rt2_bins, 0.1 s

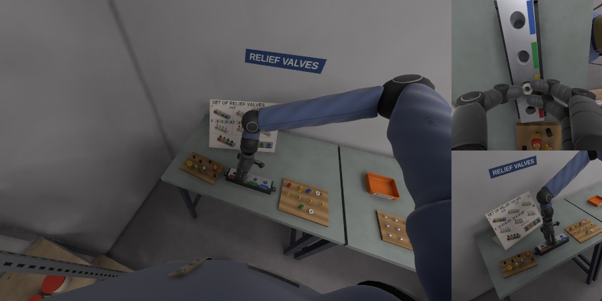R 616 -37 53, 0 0 -100, -91 42 0, 8, tips 0 -17 159, 15 15 161, -15 11 160. Base. Camera 134 4 829, 63 8 -77, 12 -99 0

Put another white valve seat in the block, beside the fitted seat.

0 128 128 129 128 128 128 246 128 128 128 128 128 128 128 128 128 128 128 128
